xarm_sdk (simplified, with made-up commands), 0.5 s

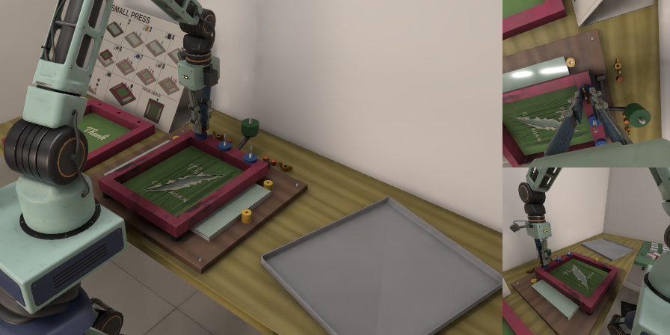R 525 91 909, 1 0 -100, 100 -1 1, 17. Base. Camera -386 -770 1621, 66 50 -56, 62 -79 3
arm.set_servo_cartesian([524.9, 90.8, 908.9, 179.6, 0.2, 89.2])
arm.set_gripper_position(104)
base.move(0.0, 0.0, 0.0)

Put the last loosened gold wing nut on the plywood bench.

arm.set_servo_cartesian([527.0, 92.0, 934.6, 180.0, 0.1, 89.7])
arm.set_gripper_position(55)
base.move(-0.2, 0.2, 0.0)
